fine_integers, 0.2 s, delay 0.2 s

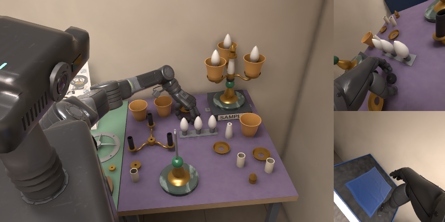R 339 -517 510, 0 0 -100, 100 0 0, 96, tips 15 -12 123, 21 106 124, 4 106 125, -13 107 122, -28 104 102. L 454 549 16, 0 0 -100, -64 77 0, 50, tips 15 -15 124, 24 -79 126, 6 -79 125, -10 -40 66, -21 -39 59. Base. Camera 91 -308 811, 24 74 -62, 93 -37 -8
33886,-51730,51038,22194,22205,52,9600,1493,-1203,12306,2112,10565,12424,394,10633,12532,-1255,10668,12163,-2816,10436,10223,45375,54924,1590,10703,-29508,-5,4951,1516,-1456,12412,2393,-7890,12562,609,-7923,12542,-994,-4008,6626,-2079,-3884,5926,0,0,0

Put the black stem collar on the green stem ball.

33887,-51731,51035,22205,22216,53,9600,1492,-1200,12307,2112,10562,12425,393,10631,12533,-1256,10666,12164,-2816,10434,10224,45391,54942,1612,10703,-29510,-9,2336,1520,-2828,12417,2394,-6571,12564,608,-6703,12543,-1000,-3992,6668,-2046,-3884,5908,8,-1,0
